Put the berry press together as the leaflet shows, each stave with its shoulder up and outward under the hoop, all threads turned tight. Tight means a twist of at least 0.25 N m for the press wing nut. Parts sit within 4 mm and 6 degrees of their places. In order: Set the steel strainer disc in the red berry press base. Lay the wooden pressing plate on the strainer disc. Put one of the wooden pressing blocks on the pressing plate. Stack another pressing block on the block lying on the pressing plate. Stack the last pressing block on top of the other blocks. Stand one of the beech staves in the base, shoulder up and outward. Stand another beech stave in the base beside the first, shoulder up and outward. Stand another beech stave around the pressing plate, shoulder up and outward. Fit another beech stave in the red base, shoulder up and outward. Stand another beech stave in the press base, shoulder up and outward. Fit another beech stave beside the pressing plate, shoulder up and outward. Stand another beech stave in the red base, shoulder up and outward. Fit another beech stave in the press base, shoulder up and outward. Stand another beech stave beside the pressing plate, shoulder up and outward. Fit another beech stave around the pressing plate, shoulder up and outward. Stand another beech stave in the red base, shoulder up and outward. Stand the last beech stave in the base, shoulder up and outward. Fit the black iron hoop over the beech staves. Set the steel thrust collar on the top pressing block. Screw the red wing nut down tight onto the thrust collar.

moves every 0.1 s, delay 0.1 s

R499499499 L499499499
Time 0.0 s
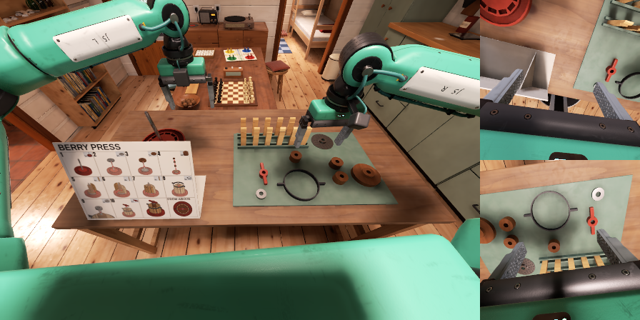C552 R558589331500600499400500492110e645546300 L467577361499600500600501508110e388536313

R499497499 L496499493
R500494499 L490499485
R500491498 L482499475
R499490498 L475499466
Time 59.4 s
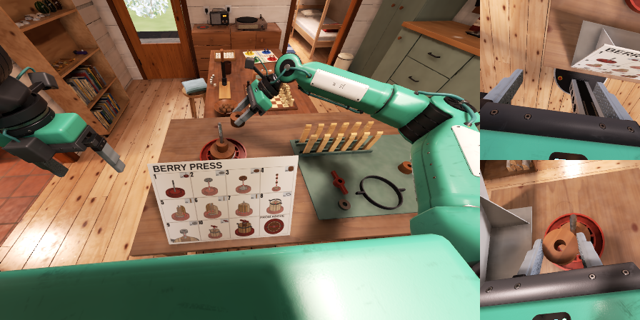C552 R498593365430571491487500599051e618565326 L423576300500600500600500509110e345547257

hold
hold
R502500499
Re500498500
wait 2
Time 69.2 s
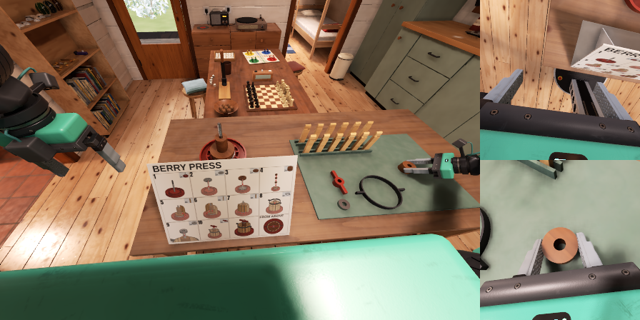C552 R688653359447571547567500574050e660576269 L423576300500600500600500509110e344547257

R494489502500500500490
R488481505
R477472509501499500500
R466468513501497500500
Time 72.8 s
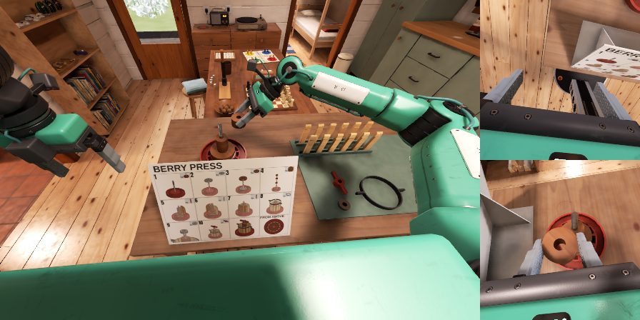C552 R498594365430571490486501599050e619567326 L423577300500600500600500509110e345547257

hold
hold
hold
hold
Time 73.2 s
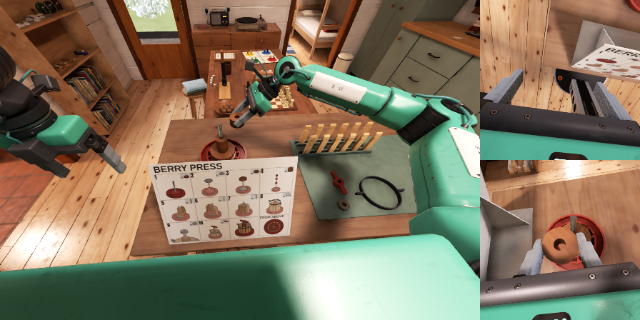C552 R497594365430570490487500599050e618566326 L423577300500600500600500509110e345547256

hold
R502500499
hold
R502499499
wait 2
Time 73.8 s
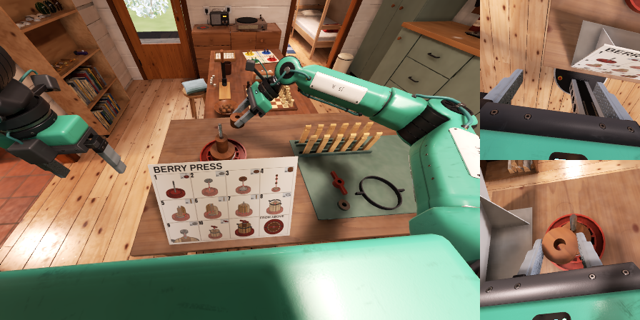C552 R498594365430570490487500599050e618566326 L423577300500600500600500509110e345547256

R491500501
R480500505
R472502508
R469503509
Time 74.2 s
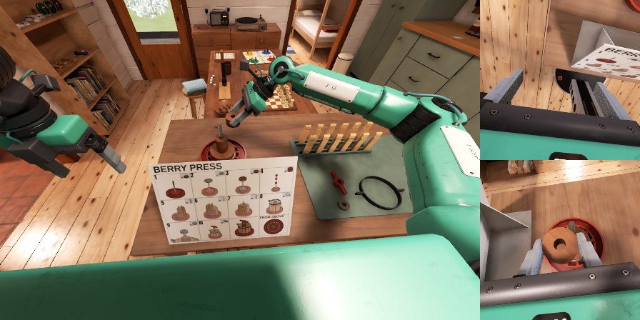C552 R492595367430570490486501599050e615567328 L423577300500600500600500509110e345547257

R471504508
R476503506
R487504503
R497505500
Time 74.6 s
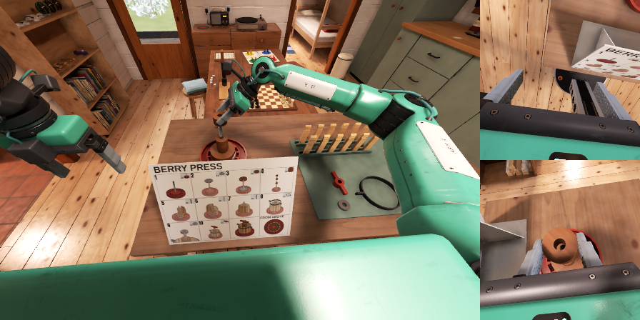C552 R480597370430571490486501599050e604567333 L423577300500600500600500509110e345547256

R502505499
R502504499
R501505499
R500506499
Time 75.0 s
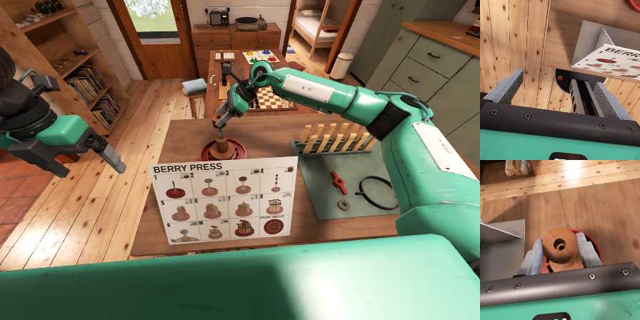C552 R480600370430570490487500599050e603569334 L423577300500600500600500509110e345547256

R501507499
R501508499
R502516499
R501524499
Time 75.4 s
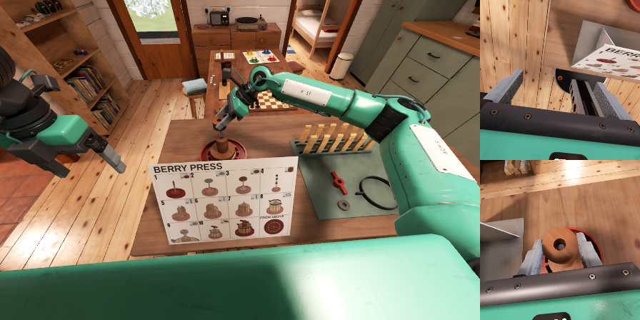C552 R480604370430571490487500599050e603571333 L423577300500600500600500509110e345547256

R501529499
R501528499
R501522499e497510500
R501514499e499504500
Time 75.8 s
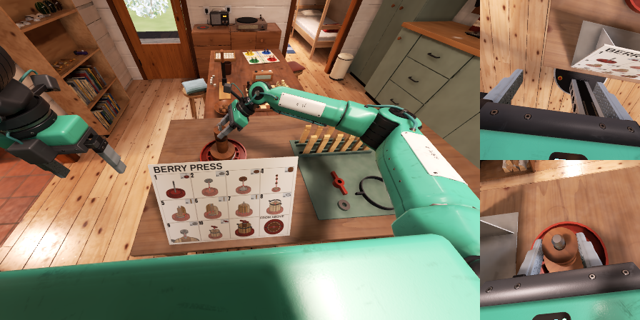C552 R480616370430570490487500599050e603577333 L423577300500600500600500509110e345547256

R501506499e499503500
Re499502500
hold
hold
R501501499500500500518
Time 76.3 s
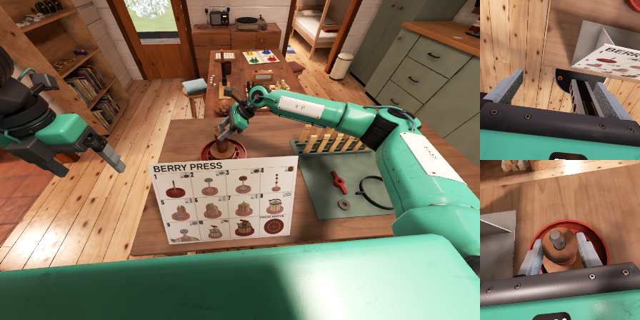C552 R480617371429570490487500599050e603577333 L423577300500600500600500509110e345547257

hold
hold
R501499498
R505494498
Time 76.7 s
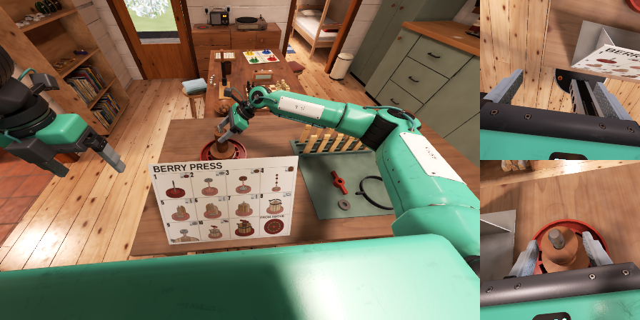C552 R480617370430570490487500599068e603577332 L423577300500600500600500509110e345547256

R513487500
R524480502500500499500
R535477503
R547479504500500497500
